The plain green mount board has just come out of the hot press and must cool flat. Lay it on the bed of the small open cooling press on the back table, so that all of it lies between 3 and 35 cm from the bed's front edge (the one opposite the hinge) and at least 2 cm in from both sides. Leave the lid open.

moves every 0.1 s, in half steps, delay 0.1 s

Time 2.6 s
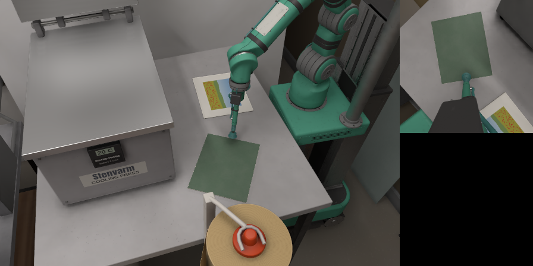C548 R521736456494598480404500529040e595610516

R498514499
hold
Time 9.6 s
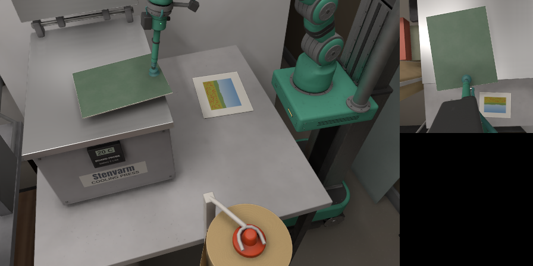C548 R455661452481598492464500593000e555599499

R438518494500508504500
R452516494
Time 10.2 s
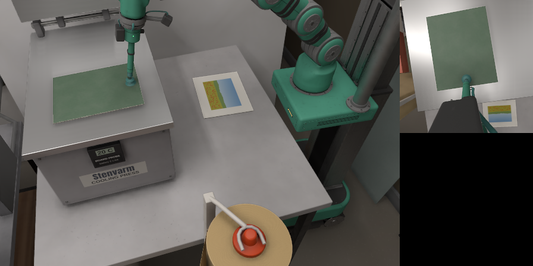C548 R438668450480598494471500596000e539613493

R496512500
R497510501499500502500
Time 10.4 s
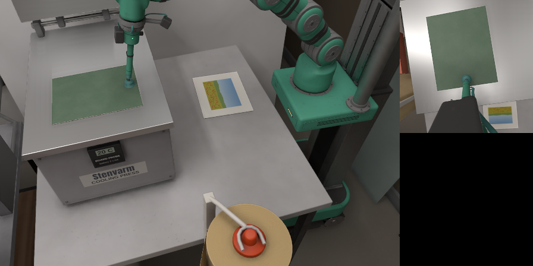C548 R437669450479598494471500596000e539613493

hold
hold
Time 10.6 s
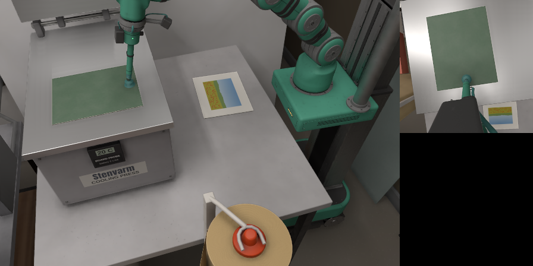C548 R437669450479597493471500596000e539613493

R497512501500500500530
hold
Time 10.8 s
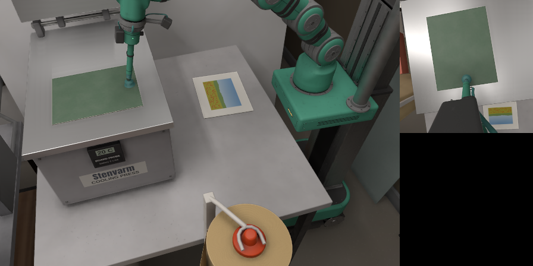C548 R437669450479597493471500596000e539613493

hold
hold
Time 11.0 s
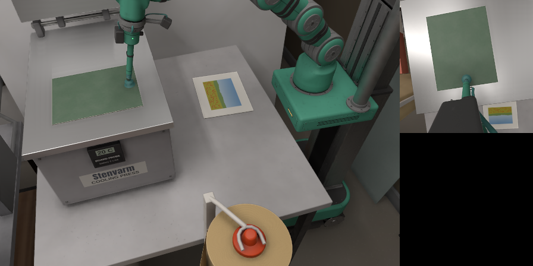C548 R437669450479598494471500596000e539613493

hold
hold
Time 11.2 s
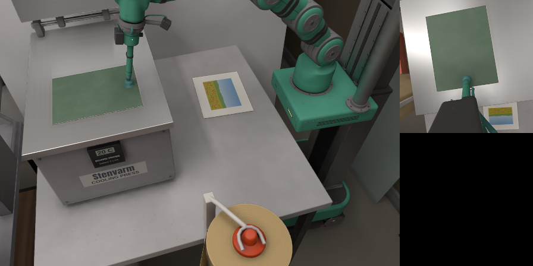C548 R437670450479598493471500596040e540612493

R502502501
R503492502
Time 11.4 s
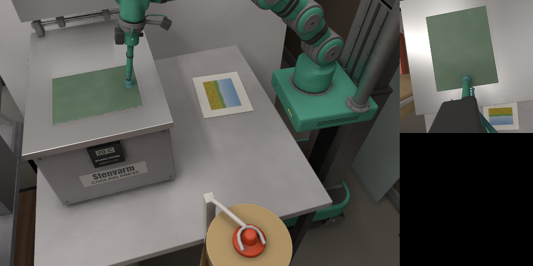C548 R437670450479597493471500596040e540612493

R510480504
R521468508
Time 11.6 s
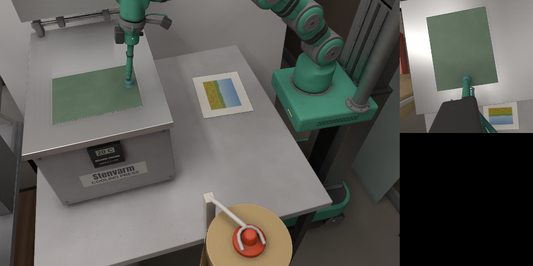C548 R437668450479597493471500596040e540612493

R537456512
R553446517
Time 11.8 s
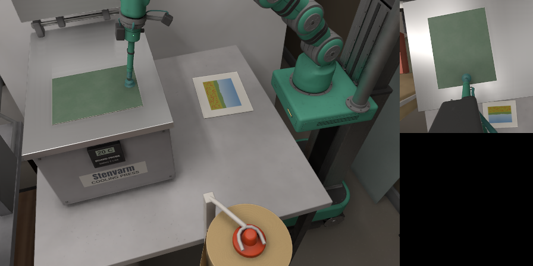C548 R439666450479598494471500596040e541611494

R563444520
R563454520501500498500
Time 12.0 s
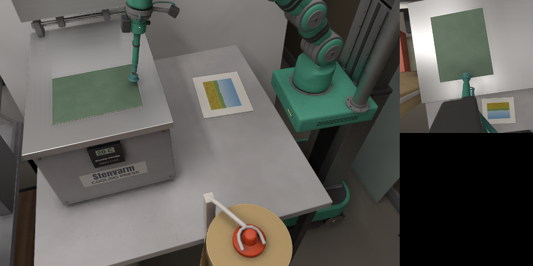C548 R444660452478597493471500596040e547606496

R553466517
R539478513
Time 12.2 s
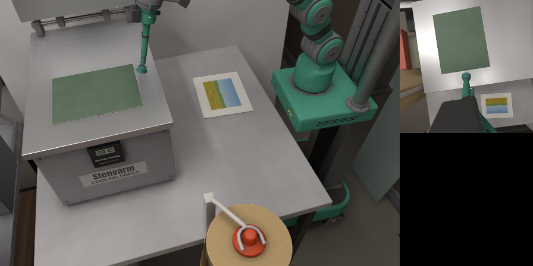C548 R451655454478597493471500596040e553600498

R527486510
R513492506
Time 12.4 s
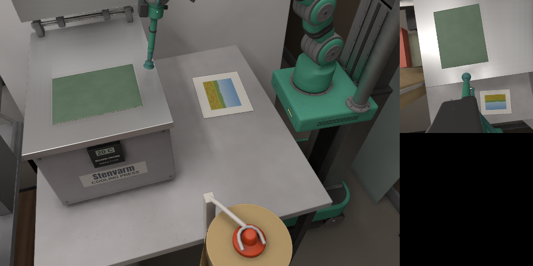C548 R456652455479597494471500596040e557597500

hold
hold
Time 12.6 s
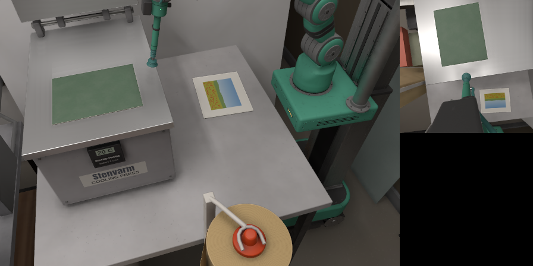C548 R457651456479598494471500596040e559597501

hold
hold
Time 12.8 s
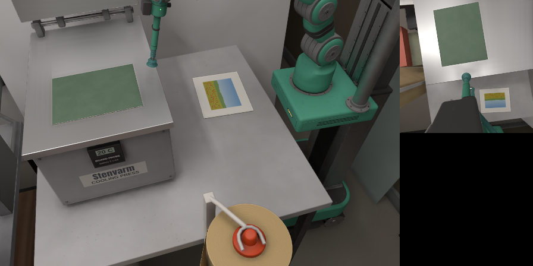C548 R457652455479598494471500596040e559597500

hold
hold
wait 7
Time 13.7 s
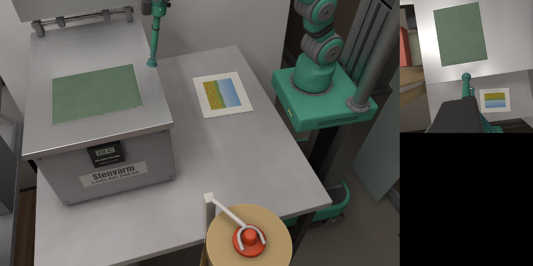C548 R457652456479598494471500596040e558597500

hold
hold
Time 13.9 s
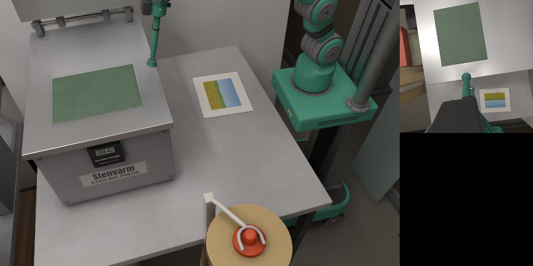C548 R457652456479598494471500596040e558597500

done
